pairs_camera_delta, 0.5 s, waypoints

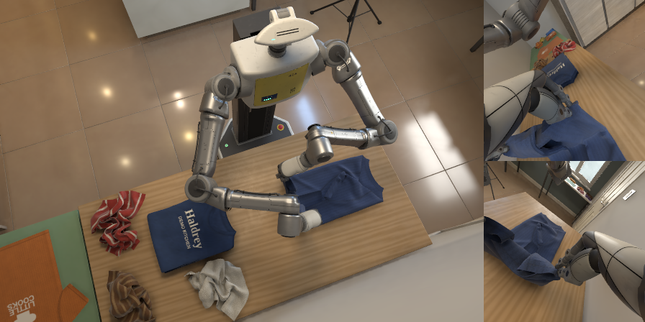R 255 238 1420, -1 33 94, 94 -31 12, 0, tips 18 45 133, 27 53 135, 6 50 134, -11 51 132. L 183 50 1487, -1 33 94, 94 -31 12, 1, tips 17 -42 135, 26 -59 136, 6 -59 135, -11 -54 132. Base. Camera 2459, 0 -33 -94

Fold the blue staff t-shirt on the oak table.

R: position x=+1 y=-1 z=-1 rotation rx=-0.1 ry=+0.6 rz=-0.1 grip=+1 thumb thumb_x=+2 thumb_y=+17 thumb_z=-7 index index_x=-5 index_y=-13 index_z=-6 middle middle_x=+0 middle_y=-4 middle_z=-3 ring ring_x=+0 ring_y=+0 ring_z=+0 | L: position x=+2 y=-1 z=-2 rotation rx=+0.5 ry=+0.2 rz=-0.1 thumb thumb_x=+3 thumb_y=-23 thumb_z=-10 index index_x=-4 index_y=+15 index_z=-6 middle middle_x=+0 middle_y=+5 middle_z=-2 ring ring_x=+0 ring_y=+1 ring_z=+0 | base forward=+0 left=+0 turn_left=+0.0
